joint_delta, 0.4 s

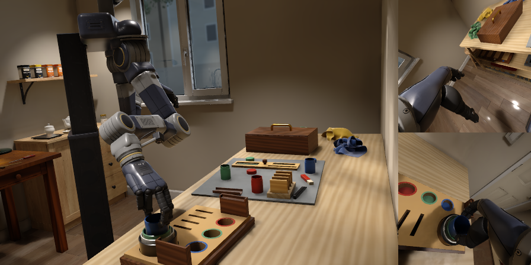R joints 61 33 66 85 3 -80 -62, 37 -662 105, -1 -1 -100, 39 -92 0, 48, tips 15 13 124, 24 76 125, 7 76 125, -10 43 56, -22 42 51. L joints 39 7 6 141 19 -114 -18, 306 333 264, 0 0 -100, -97 -25 0, 96, tips 15 12 123, 21 -106 124, 4 -106 125, -13 -107 122, -28 -104 102. Torso joints 687. Base. Camera -69 -1398 432, 29 94 -18, 95 -31 -9

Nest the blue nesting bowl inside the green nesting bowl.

R498489505483511523494485t502522496i499489498m500489497r500500500l501499501 B500500500
